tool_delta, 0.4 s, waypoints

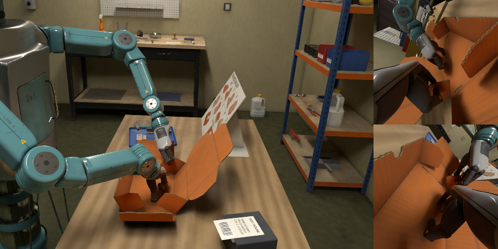R -67 657 972, 17 98 -1, 27 -3 96, 26, tips 17 18 106, 16 75 108, 6 43 74. L -36 601 1089, 36 93 -1, -15 7 99, 0, tips 16 -36 106, 19 -50 108, 6 -45 63. Base. Camera 657, 1 38 93, 100 -4 0

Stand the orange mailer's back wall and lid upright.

R502497513499501500502t499499503i500501501m500501500 L507501505498503499500t504484491i503513491m500500499 B500500500
